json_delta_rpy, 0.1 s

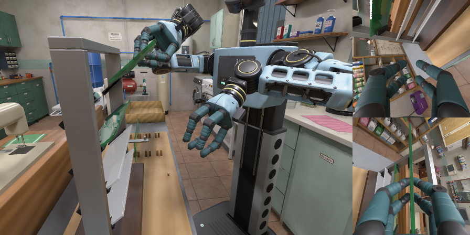R 556 141 435, 81 38 -46, 56 -25 79, 0, tips 19 -7 130, 19 7 131, -19 7 131, -19 -7 130. L 491 275 251, 78 14 -61, -56 -29 -78, 17, tips 19 17 131, 19 -16 131, -19 -16 131, -19 16 131. Base. Camera 711 578 431, -46 -83 -31, -87 49 0

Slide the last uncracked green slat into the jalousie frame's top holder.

{"right": {"position": {"x": 4.4, "y": -0.9, "z": -4.0}, "rotation": {"roll": -0.3, "pitch": 0.1, "yaw": 0.0}}}
